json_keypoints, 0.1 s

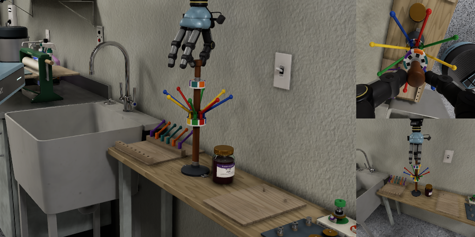R 760 165 397, 0 -1 -100, -74 -68 1, 24, tips 0 -25 175, 30 103 173, 0 23 178, -30 94 176. Camera 579 -1423 612, 7 96 -25, 100 -7 1
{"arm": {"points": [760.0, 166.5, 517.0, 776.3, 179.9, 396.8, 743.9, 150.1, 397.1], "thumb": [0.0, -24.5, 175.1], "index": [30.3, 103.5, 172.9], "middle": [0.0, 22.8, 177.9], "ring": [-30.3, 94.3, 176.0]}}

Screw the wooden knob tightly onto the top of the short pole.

{"arm": {"points": [760.2, 165.8, 518.0, 776.8, 179.2, 397.9, 744.1, 149.6, 398.2], "thumb": [0.0, -24.3, 174.9], "index": [30.3, 103.6, 173.5], "middle": [0.0, 23.2, 177.6], "ring": [-30.3, 94.9, 175.7]}}
